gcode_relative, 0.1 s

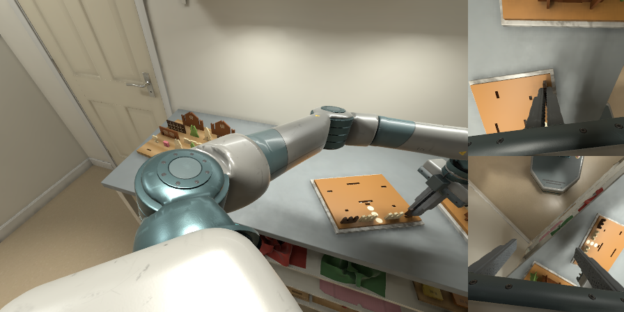R 601 -25 300, 0 0 -100, 0 100 0, 128. L 739 176 61, 0 -1 -100, -27 -96 1, 5. Base. Head 69 43. Camera 87 78 603, 26 68 -68, 93 -36 0

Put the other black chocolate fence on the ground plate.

T2 G91 G1 X-0.5 Y0.7 Z-1.4 A0.0 B0.0 C0.0 S0.0
